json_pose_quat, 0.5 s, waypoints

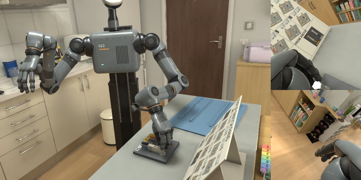R 480 -301 325, 0 1 -100, 100 0 0, 96, tips 17 -13 122, 29 106 123, 6 107 125, -18 107 121. L 580 251 66, 1 1 -100, -86 -52 -1, 14, tips 17 -32 123, 25 -63 124, 6 -63 124, -13 -40 59. Base. Camera 1338 241 596, -93 -10 -34, -8 99 -7
{"right": {"position": [0.480, -0.301, 0.325], "rotation": [0.004, -0.709, -0.706, -0.001], "gripper": 0.096, "thumb": [0.017, -0.013, 0.122], "index": [0.029, 0.106, 0.123], "middle": [0.006, 0.107, 0.125], "ring": [-0.018, 0.107, 0.121]}, "left": {"position": [0.580, 0.251, 0.066], "rotation": [0.004, -0.871, 0.491, -0.001], "gripper": 0.014, "thumb": [0.017, -0.032, 0.123], "index": [0.025, -0.063, 0.124], "middle": [0.006, -0.063, 0.124], "ring": [-0.013, -0.040, 0.059]}, "base": [0.000, 0.000, 0.000]}

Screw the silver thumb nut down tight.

{"left": {"position": [0.578, 0.251, 0.064], "rotation": [0.004, -0.666, 0.746, -0.002], "gripper": 0.000, "thumb": [0.017, -0.041, 0.120], "index": [0.025, -0.057, 0.122], "middle": [0.006, -0.058, 0.122], "ring": [-0.013, -0.041, 0.057]}}
